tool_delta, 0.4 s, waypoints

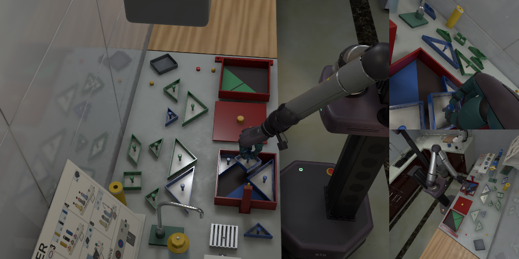R 186 1269 948, 0 100 0, -100 0 0, 3, tips 15 33 124, 16 59 126, 7 45 63, -10 43 56, -22 41 51. Base. Camera 1363, 0 76 65, 100 0 0

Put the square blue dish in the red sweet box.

R498502515500500497497t501509498i501491497m500500500r500500500l501499500 B500500500
